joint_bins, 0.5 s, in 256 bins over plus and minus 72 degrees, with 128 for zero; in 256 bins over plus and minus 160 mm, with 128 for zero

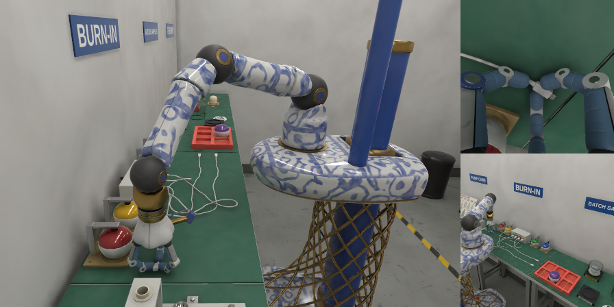R joints -23 70 31 74 -42 50 -21, 478 355 0, -1 -5 -100, 5 100 -5, 15, tips 0 -20 132, 12 6 131, -12 6 131. Torso joints 581. Base. Camera 349 953 535, -5 -93 -37, -100 4 4

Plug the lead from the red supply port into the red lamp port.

129 126 129 130 129 129 128 1 128 129 128 128 128 128 128 128 128 128 128 128 128
